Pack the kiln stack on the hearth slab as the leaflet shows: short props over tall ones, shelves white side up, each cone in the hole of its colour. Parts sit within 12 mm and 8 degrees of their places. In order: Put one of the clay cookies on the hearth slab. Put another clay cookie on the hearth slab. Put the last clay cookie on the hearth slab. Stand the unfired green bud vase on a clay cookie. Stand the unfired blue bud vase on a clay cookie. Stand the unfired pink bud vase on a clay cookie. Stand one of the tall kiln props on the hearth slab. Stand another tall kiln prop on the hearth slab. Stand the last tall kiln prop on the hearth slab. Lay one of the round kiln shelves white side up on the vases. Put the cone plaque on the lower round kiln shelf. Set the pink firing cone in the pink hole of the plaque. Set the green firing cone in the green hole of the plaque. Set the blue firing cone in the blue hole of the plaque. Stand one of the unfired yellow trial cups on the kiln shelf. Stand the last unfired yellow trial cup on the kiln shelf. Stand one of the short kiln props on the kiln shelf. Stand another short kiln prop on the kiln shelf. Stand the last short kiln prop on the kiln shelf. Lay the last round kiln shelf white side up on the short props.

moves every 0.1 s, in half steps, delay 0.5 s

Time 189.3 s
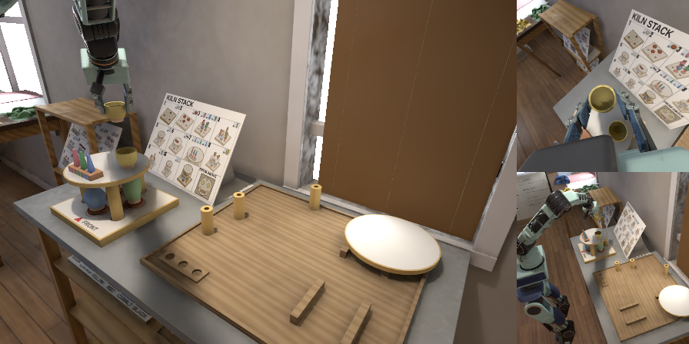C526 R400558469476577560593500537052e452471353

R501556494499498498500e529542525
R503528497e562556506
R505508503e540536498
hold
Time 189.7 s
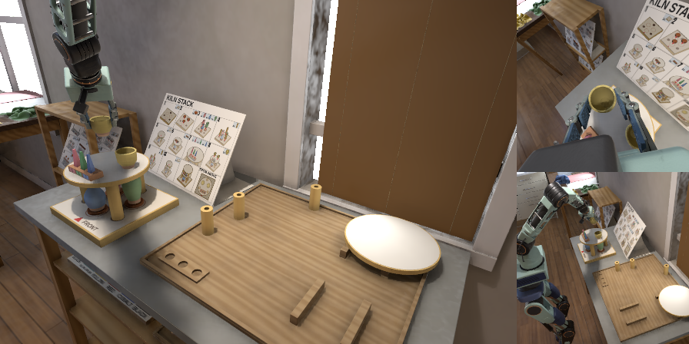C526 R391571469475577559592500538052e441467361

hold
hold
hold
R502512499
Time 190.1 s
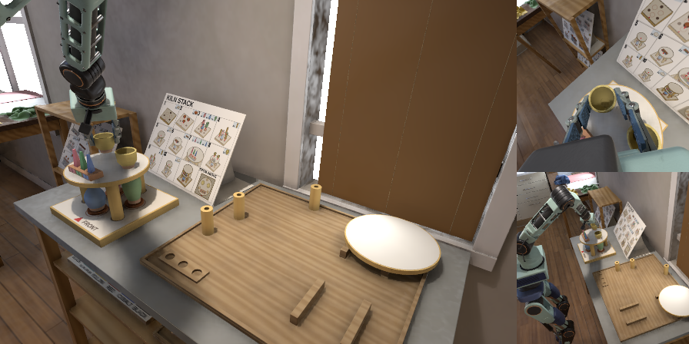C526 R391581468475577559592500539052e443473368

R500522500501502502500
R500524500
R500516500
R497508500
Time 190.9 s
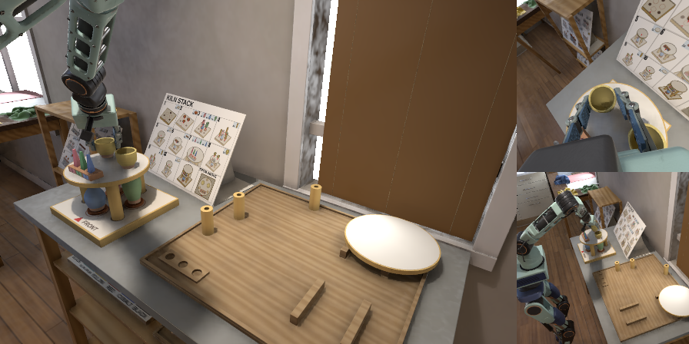C526 R391585468475577559592500538052e448479369

hold
R500498500500500500513
hold
R500500500
hold
R500492500
R502474499
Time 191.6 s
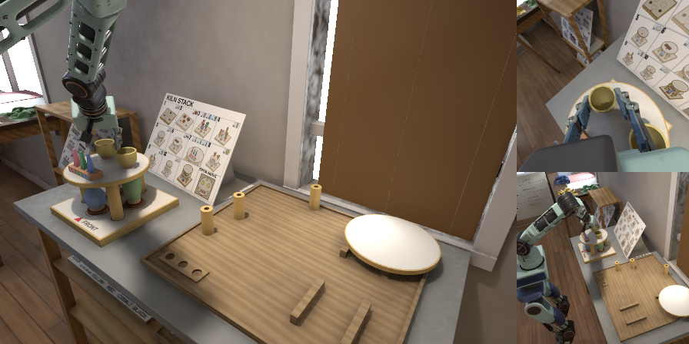C526 R391586468475576559592500538052e449480369

R504452499
R513430500500502500500
R523422499500506500500
R534430498500508500500
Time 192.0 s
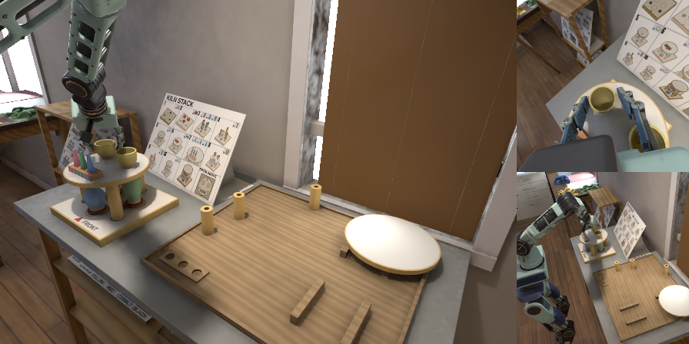C526 R391586468475576559592500538065e449480369

R547440497500510500500
R556450498500510500500
R571462498500512500500
R586476497498514501500e536516459
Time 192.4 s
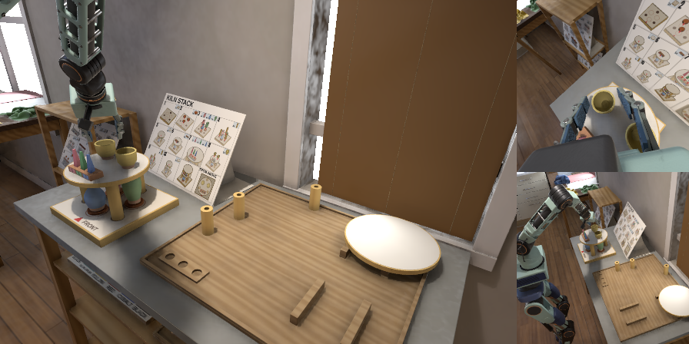C526 R392575468475576560593500538065e442469364

R597488498498516501500e536516462
R604498497500518500500e526512468
R606504496502522499500e517508470
R604508494500522500500e514506476
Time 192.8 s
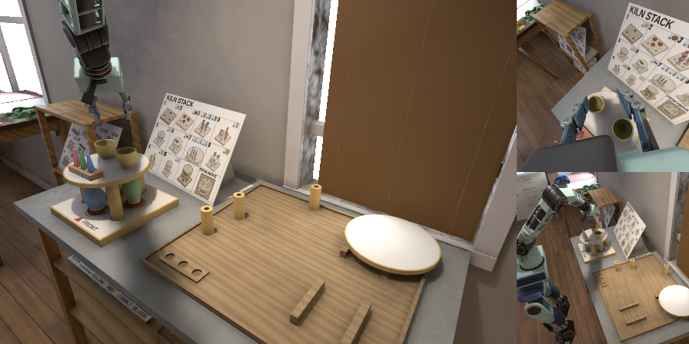C526 R402561468480576561595500531065e446467353

R610508495500524500500e510504481
R610508495500524500500
R608508496500524500500
R607508494500524500500
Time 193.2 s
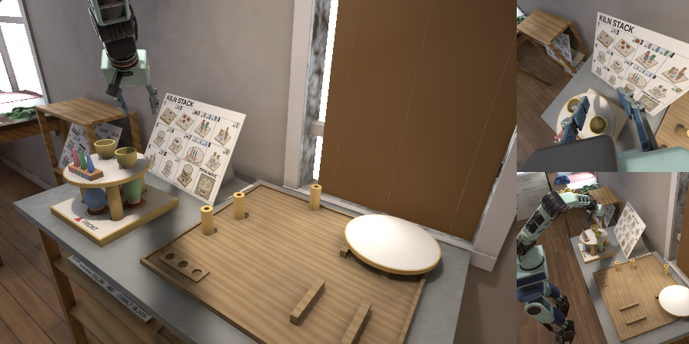C526 R423558467488577563598500519065e453470345

R607508494500526497500
R606506496500526497500e504504502
R607506494500526497500
R606508493500526500500
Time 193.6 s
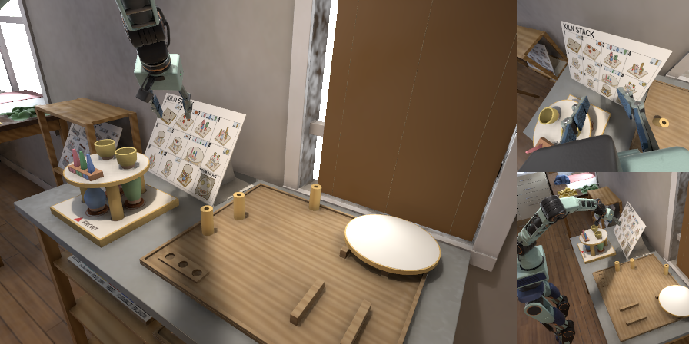C526 R447560466498577564600501502065e457472340

R606506496500526500500
R607508494499524498500
R607508494500524497500e513524513
R607508494500526497500e516530516
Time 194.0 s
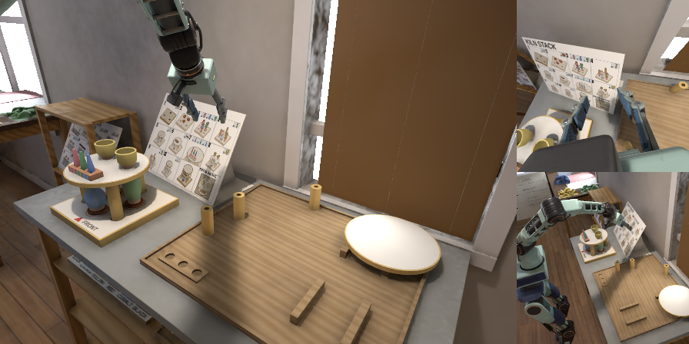C526 R471561465511577563598500483065e459474339

R604508494500524500500e514530520
R603508495502522499500e514532523
R599516494500522497500e515536524
R590526496500520497500
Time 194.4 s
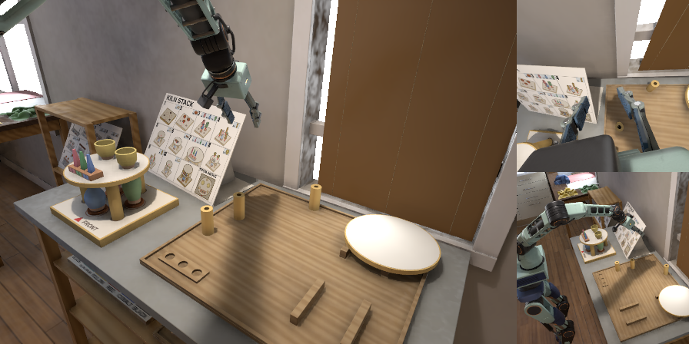C526 R494563463522577560593501464065e461477341

R581536498502518499500
R571548498502516499500
R560560497499514498500
R544566500499514498500
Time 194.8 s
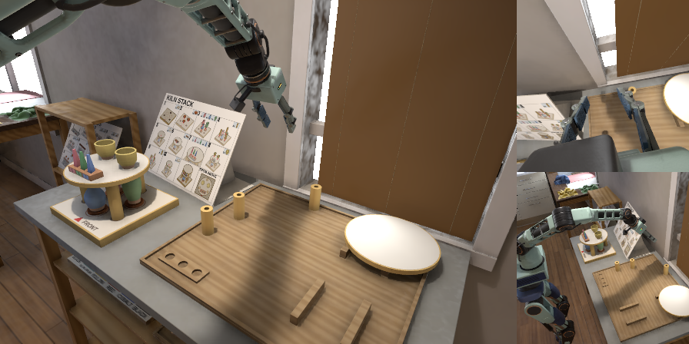C526 R518565462533577555585501448066e465485345

R533578499500514497500
R526588500500512497500
R516584500502510499500e500546526
R507570499502508499500e501538520
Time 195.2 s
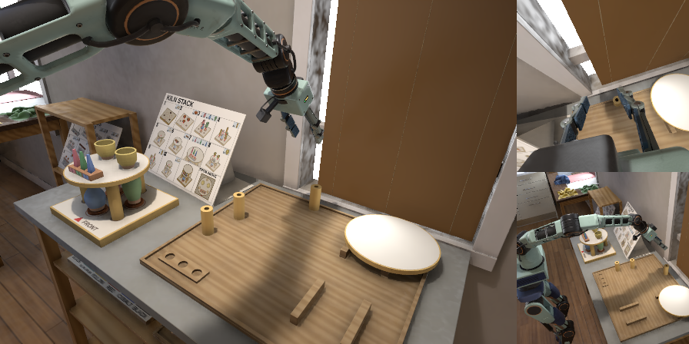C526 R537573461540577550578501437065e469496351

R502544499502506499500e500522516
R498518501e499508511
R498506501e500504503
hold
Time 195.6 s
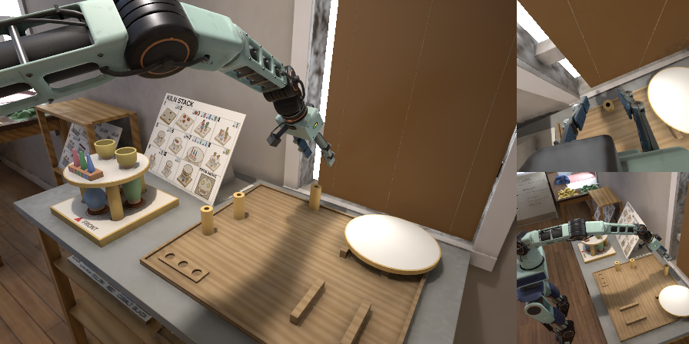C526 R545589460545577545571500430065e470506358

hold
hold
R498504501500500500480
R498508501
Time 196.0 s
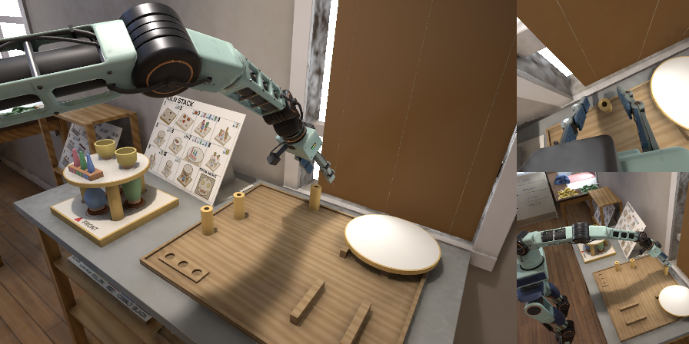C526 R546600460547576544568500427065e469512361

R498512501
R500512500
R498516501497502500500
R500522503
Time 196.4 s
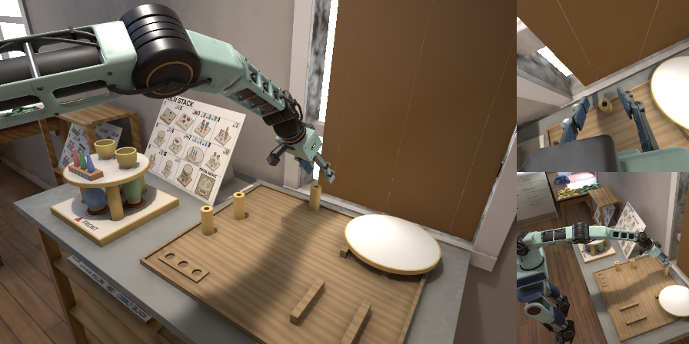C526 R546600460547576544568500427065e470512361

R498538504
R498552501
R500548500
R500536500
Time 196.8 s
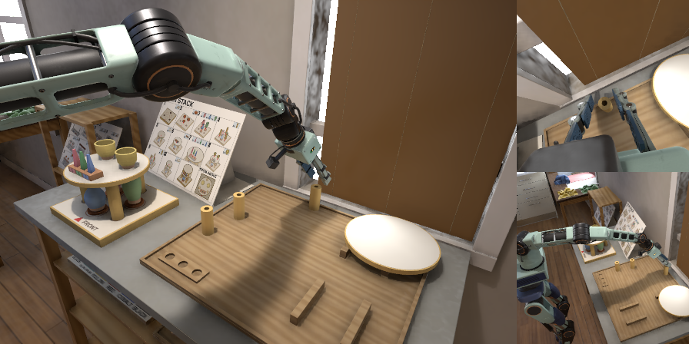C526 R546603460547576544568500426045e469514362

R500518500
R499508498
R500502500
hold
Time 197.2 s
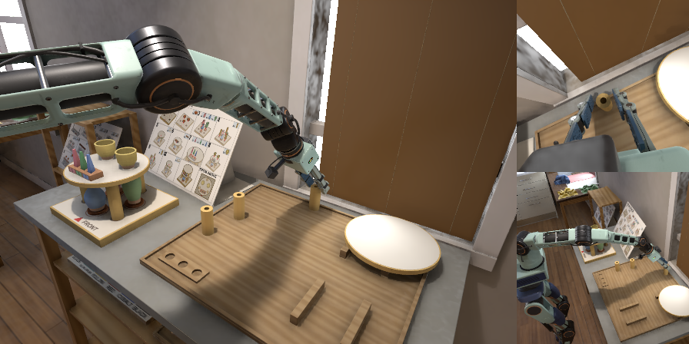C526 R546612461547577543567499426045e469519365

hold
hold
R500500500500500500474
hold
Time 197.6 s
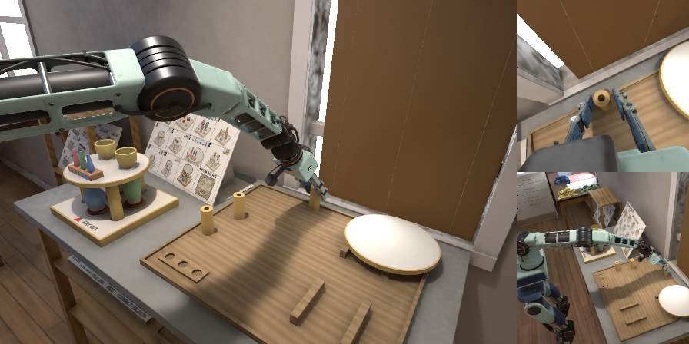C526 R546615461548577543567499426046e469522366

hold
hold
hold
hold
R500496500
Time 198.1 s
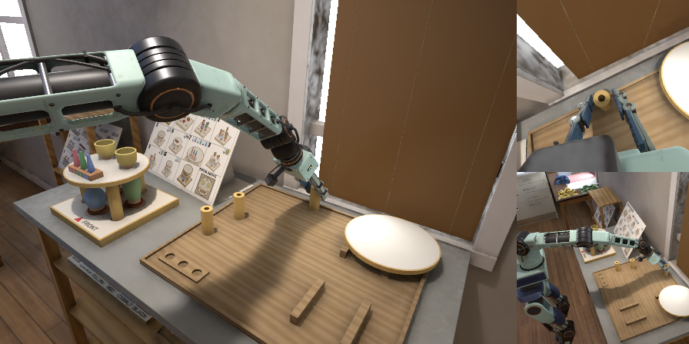C526 R546615461548577543567499426041e469522366

R500482500
R500462500
R497436500e503460482
R493416501
R487402500
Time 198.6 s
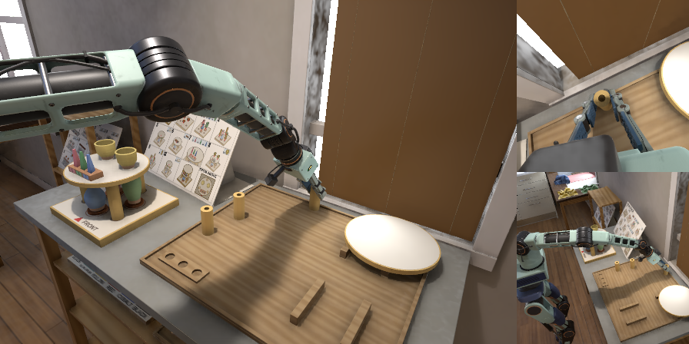C526 R546615461548577543567499426029e469522366

R481398503
R474396503
R466404502e486434480
R457414504
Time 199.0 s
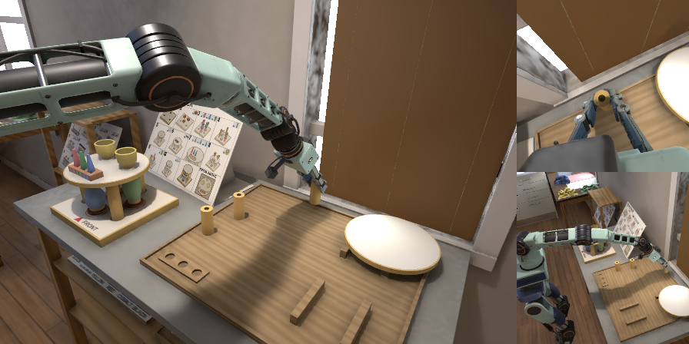C526 R545608461548577543567499426029e469517364

R450424505
R441436507
R434448508
R427462506
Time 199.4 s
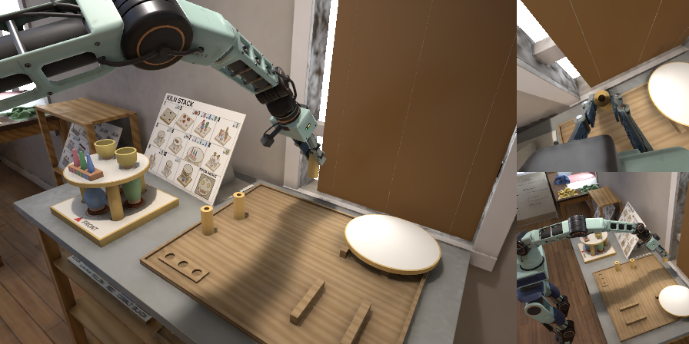C526 R541585461548577543567499426029e466501360

R420470507e466452497
R411478509e462454501
R401482509e454454507
R394482510e450454508
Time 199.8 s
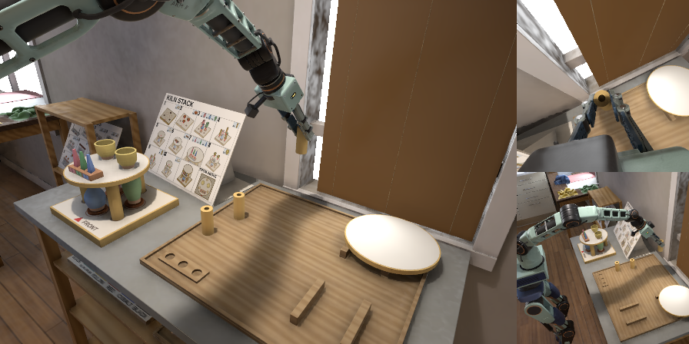C526 R530568462548577543567499426029e461486357

R395484509e451460510
R397484510e454464510
R397484510e455468509
R392482511e454472510
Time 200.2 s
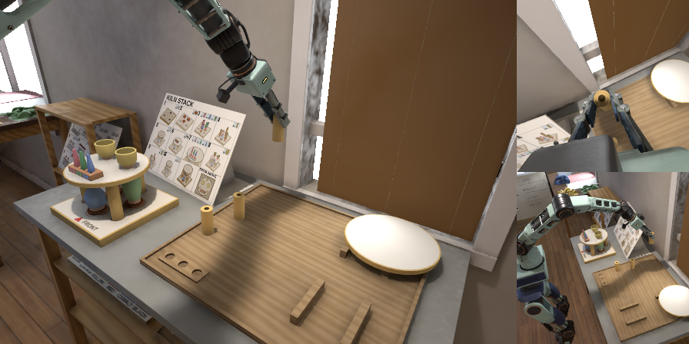C526 R513562464548577543567499426029e453475357

R394484510e455476511
R397484510e458480512
R397484510e459482510
R394484510e461486512
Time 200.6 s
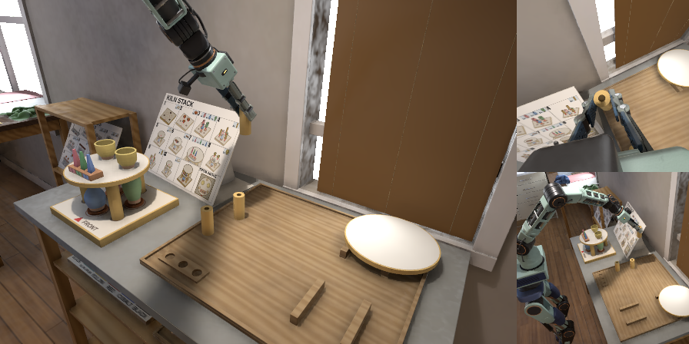C526 R489558466548577543567499426029e442465359

R392484511500500500500e460488515
R397484510e463492518
R394484510e463494518
R400492508e467500522
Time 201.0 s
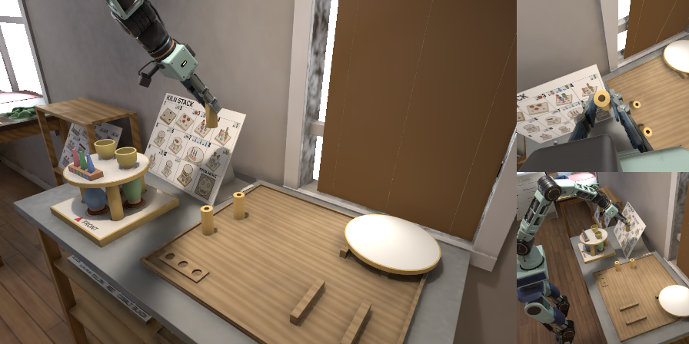C526 R466554468548577543567499426029e431459361

R407502510
R417516509
R428528507
R438542507
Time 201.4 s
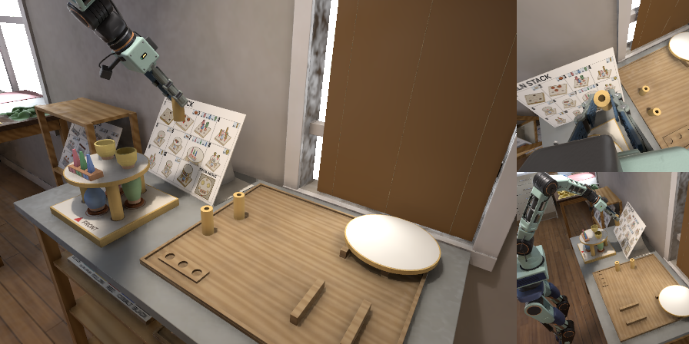C526 R442551471548577543567500426029e422456364

R449556504
R463568502e495532544
R473576502e499538545
R486570501
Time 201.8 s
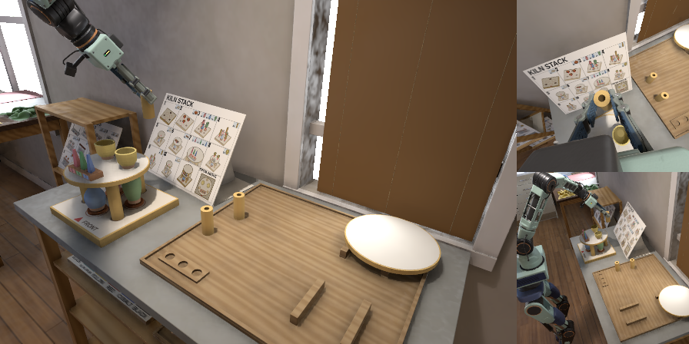C526 R421551473548577543567499426029e415457370

R493552501
R499530498
R499512498
hold
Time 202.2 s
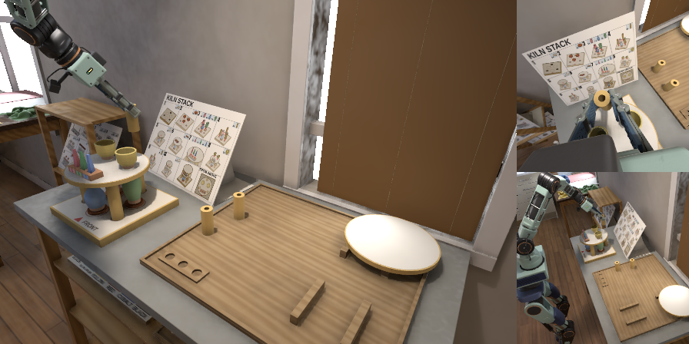C526 R409563474548577543567499426029e412463379

hold
hold
R502512499
R502524496
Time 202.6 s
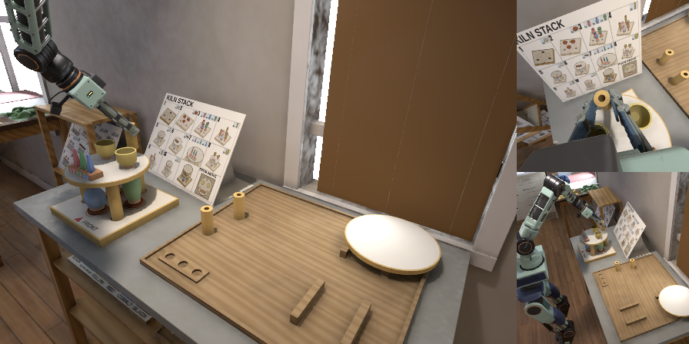C526 R408575474547577543567500426029e412468385

R500526497500500497500
R500520497
R499510498500500500500
hold
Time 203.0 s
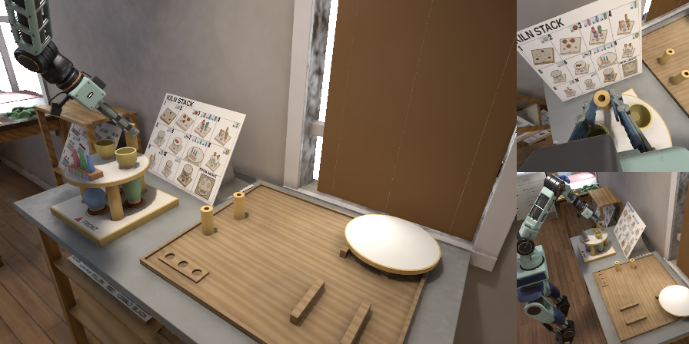C526 R407576474547577543567500426029e412468385

hold
R500500500500500500517
hold
hold
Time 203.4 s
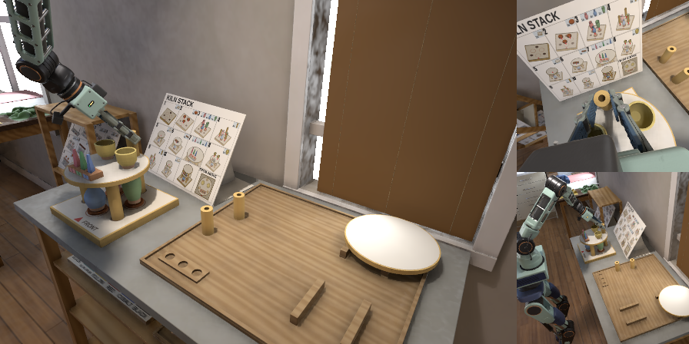C526 R408581473548576543567499426029e411471387

hold
R500496500
R500484500
R500468500
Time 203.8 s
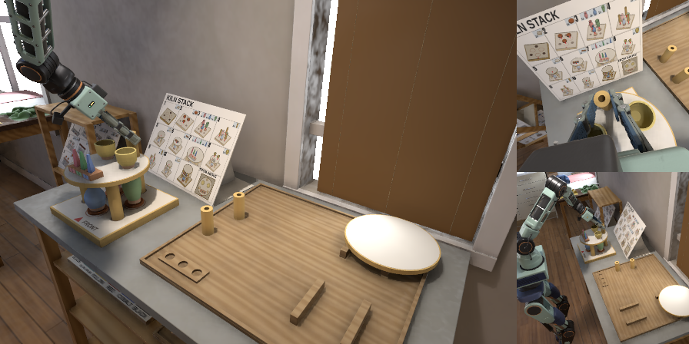C526 R408581473548577543567499426033e412471388

R502450499498500501500
R506442495498502504500e512472467
R521452485495502507500
R539472475494502508500
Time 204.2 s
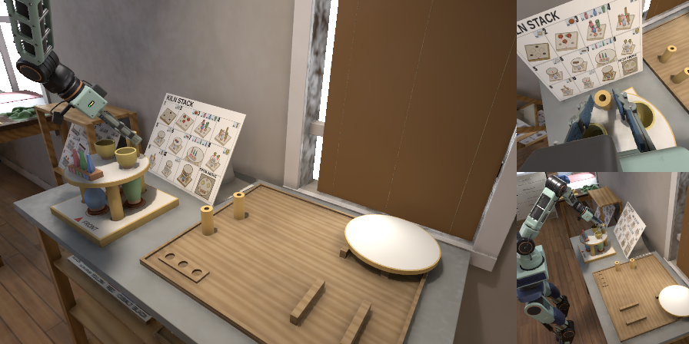C526 R408580473548577543567499426046e412471387

R555496463492504512500
R567518452489506515500
R572532448486506517500
R572540448485506520500e560506469
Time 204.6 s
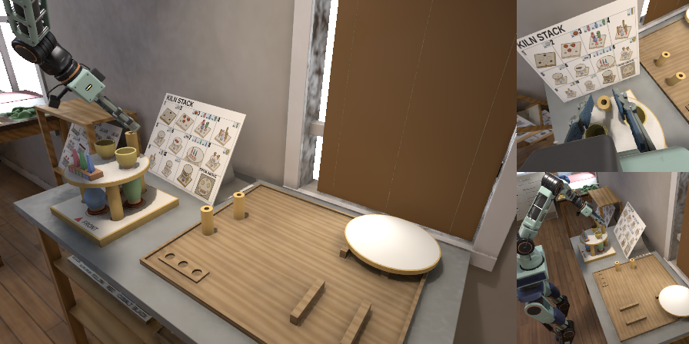C526 R409569472547578542567500426046e412466382

R573542447484506521500e568514469
R573542447484506521500e569520471
R572540448484508521500
R573540447482508522500
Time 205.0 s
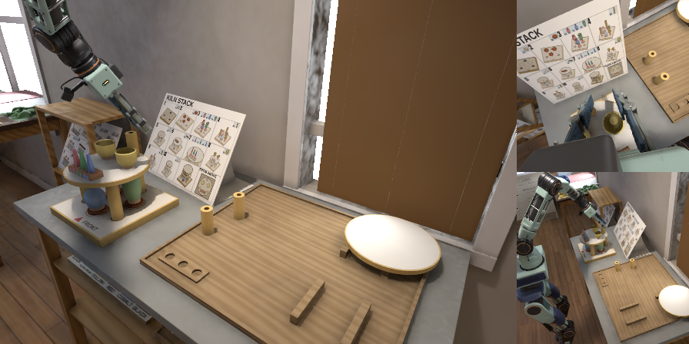C526 R422570463540585534565500424046e419461373

R573540447484506521500
R575542446484506521500e571546470
R575542446485506520500e569552471
R574542449487506519500
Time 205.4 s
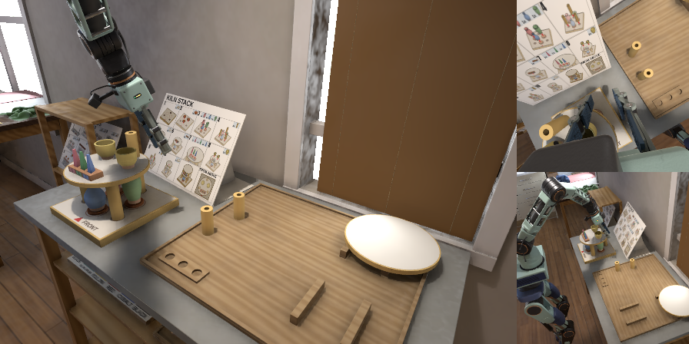C526 R438579452527594522561501421046e433463366

R567540452489506515500
R558540457490504510500
R543538470494502508500
R523530484
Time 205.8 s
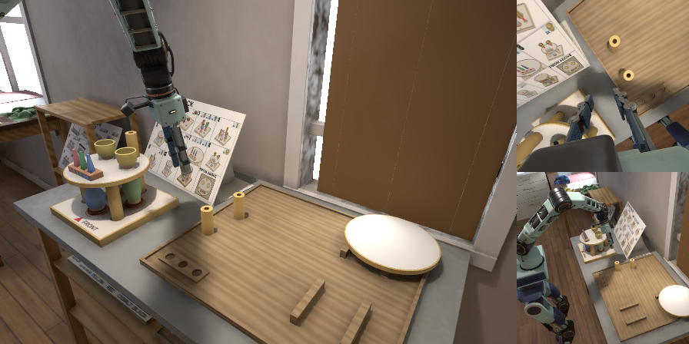C526 R454588440512599509557501418046e448471360

R509518492
R502508499
hold
hold
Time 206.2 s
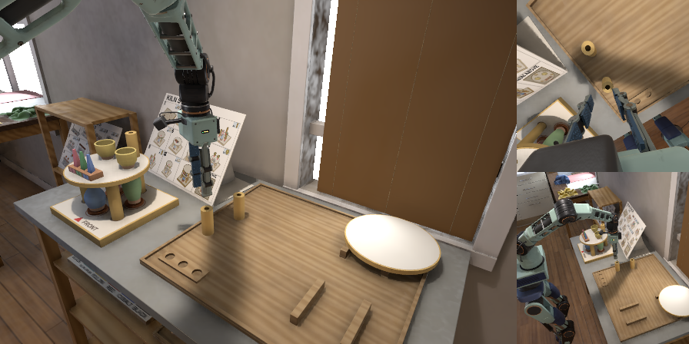C526 R469597430501600501554500416046e459481354

hold
R500516500498500501500e508516504
R499534498e512526508
R499548498e510528512
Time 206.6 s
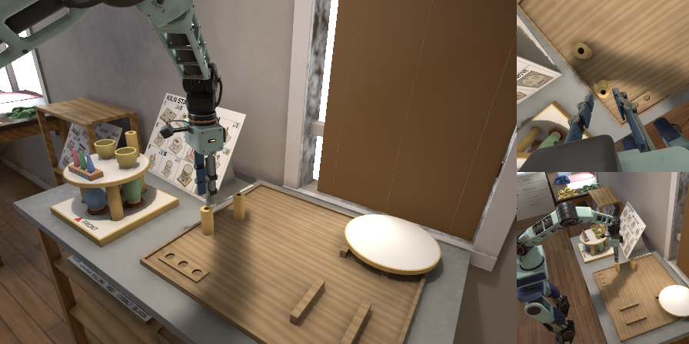C526 R470601428500600501553500416046e461484354

R499552498e508528516
R499546498e507524515
R500530500e505518509
R502516499
R500506500
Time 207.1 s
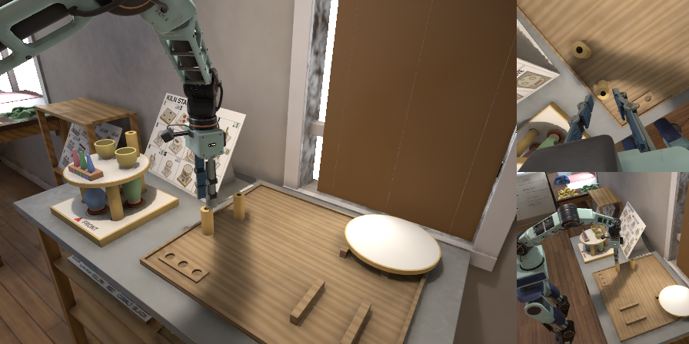C526 R470605428500600500553500415046e463487355

hold
hold
hold
R500500500500500500474
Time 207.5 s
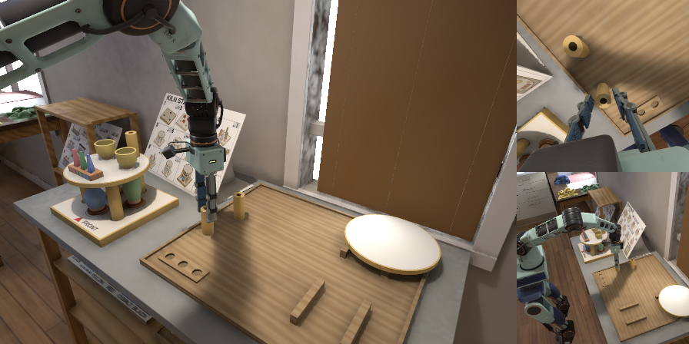C526 R470614428500600500553500415046e464492357

hold
hold
hold
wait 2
R500492500
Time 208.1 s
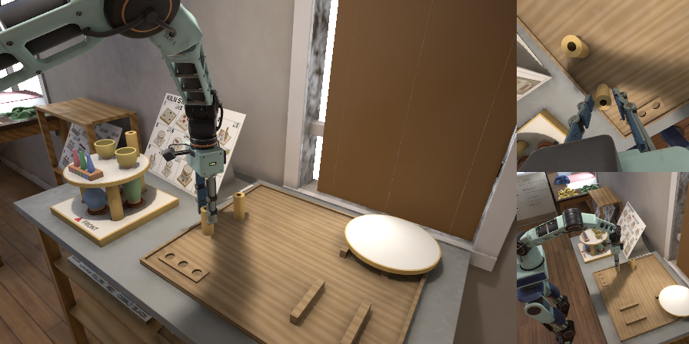C526 R470615428500600500553500415046e464493358

R500476500
R498454501
R496432501
R490416503e485458482
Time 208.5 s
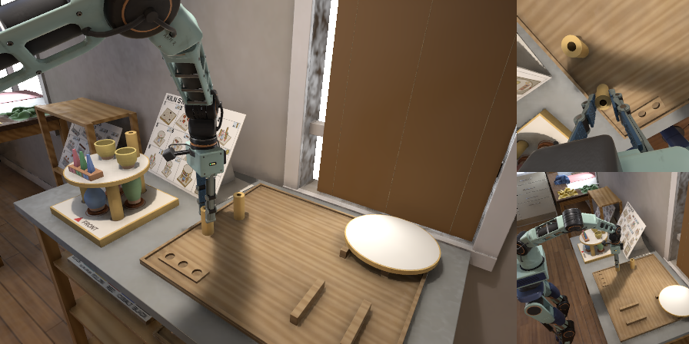C526 R470615428500600500553500415030e464493358

R482408507e482456481
R475412508e476456486
R468414511e472458492
R459422513e472462497
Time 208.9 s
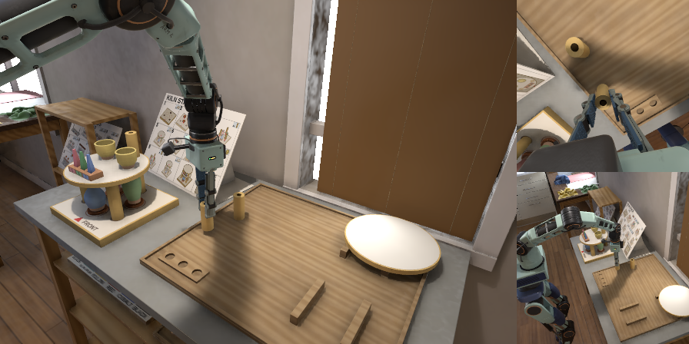C526 R470610428500600500554500416030e463489356

R453434515e473468502
R447446518
R438452520
R430460522
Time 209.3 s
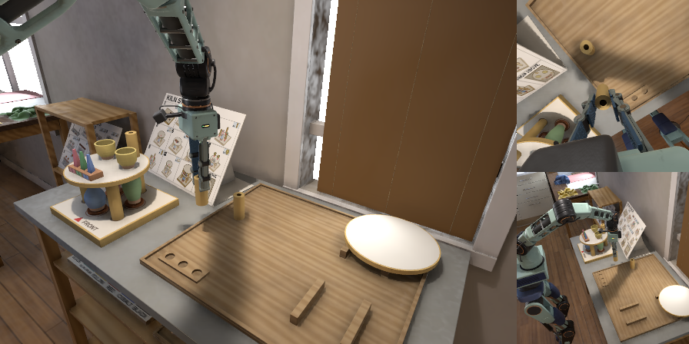C526 R466590429500600500553500415030e458479352

R420470525
R412478529e472490529
R408482530e473494533
R408482530e468494534
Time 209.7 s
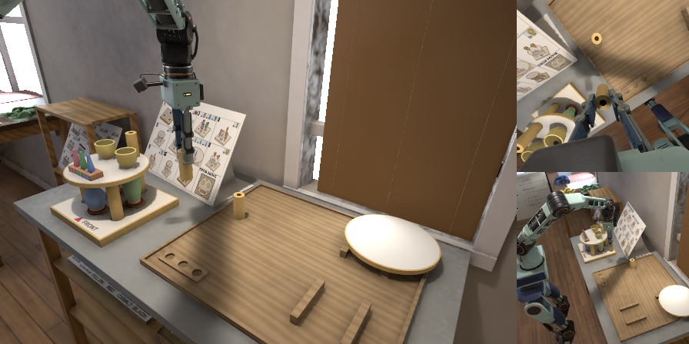C526 R456575433500600500553500415030e452471352

R405482529e465494537
R405484529e464496538
R405482529e464500541
R406482531e464502541
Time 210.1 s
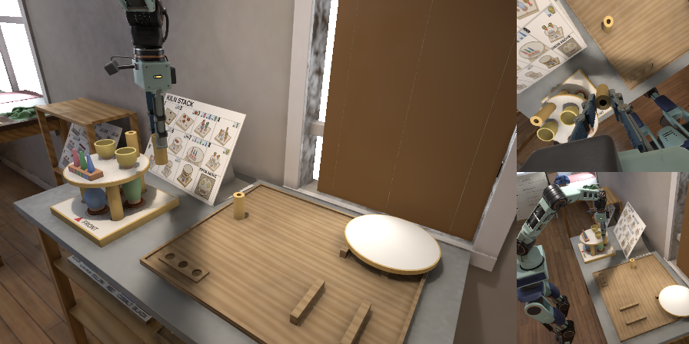C526 R439568438500600500553500415030e445467356

R406484531e460504543
R406488528e460508543
R405494529e457512546
R412504529e459516547
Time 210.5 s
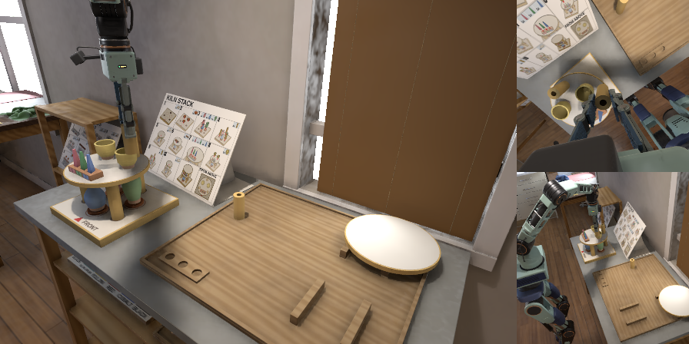C526 R417564445500600500553500415030e437465364

R420516525500500500500e462520545
R434530521e469524541
R449544517e477526535
R466550510e486524527
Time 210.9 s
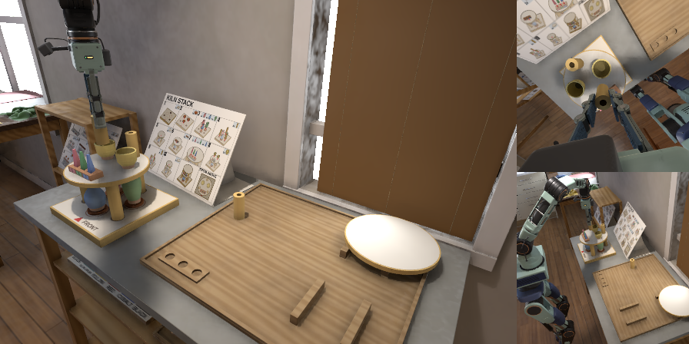C526 R396561451500600499553500415029e429466374

R483548504e495520519
R493536501
R498518501
hold
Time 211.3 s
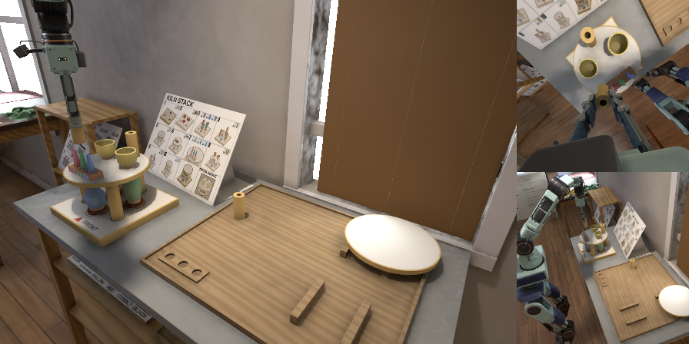C526 R379564457500600499553499415029e420471384

hold
hold
R503508500
R504518502
